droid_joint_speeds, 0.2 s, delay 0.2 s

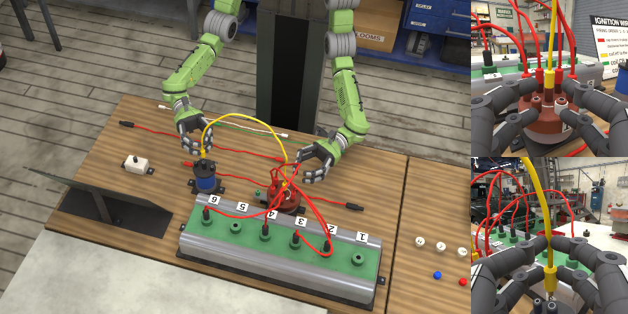R joints 11 -19 48 60 106 -60 16, 632 -108 1023, 77 64 -1, 64 -77 0, 1, tips 19 -8 145, 18 9 145, -18 13 145, -18 -11 145. L joints 23 -20 31 67 116 -63 2, 573 187 930, 86 -50 -1, -50 -86 0, 23, tips 19 19 147, 18 -20 147, -18 -19 147, -18 19 147. Torso joints 766. Base. Camera 1538 307 2252, -58 -20 -79, -30 95 -2

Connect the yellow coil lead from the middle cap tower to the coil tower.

[0.00, 0.00, 0.00, -0.01, -0.05, 0.00, 0.00, 1.00, 0.000, 0.000, 0.000, 0.000, 0.000, 0.000, 0.000, 0.000, 0.000, 0.000, 0.000, 0.000, 0.00, 0.00, 0.00, 0.00, 0.00, 0.00, 0.00, 0.82, 0.000, 0.000, 0.000, 0.000, 0.000, 0.000, 0.000, 0.000, 0.000, 0.000, 0.000, 0.000, 0.000, 0.000, 0.000, 0.00]
